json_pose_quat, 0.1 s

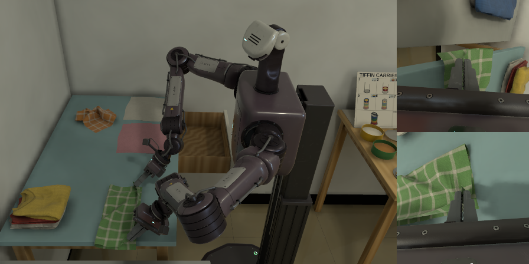R 487 -17 893, 65 28 -70, -4 -91 -41, 2. L 470 240 893, 67 17 -72, 73 3 68, 2. Base. Camera 282 1024 1868, -2 -82 -57, -100 -1 4
{"right": {"position": [0.487, -0.017, 0.893], "rotation": [0.189, -0.918, 0.093, -0.337], "gripper": 0.002}, "left": {"position": [0.470, 0.240, 0.893], "rotation": [0.206, 0.625, 0.687, 0.309], "gripper": 0.002}, "base": [0.000, 0.000, 0.000]}

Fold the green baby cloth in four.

{"right": {"position": [0.480, -0.016, 0.884], "rotation": [0.190, -0.913, 0.090, -0.351], "gripper": 0.000}, "left": {"position": [0.463, 0.240, 0.884], "rotation": [0.217, 0.621, 0.683, 0.318], "gripper": 0.003}}
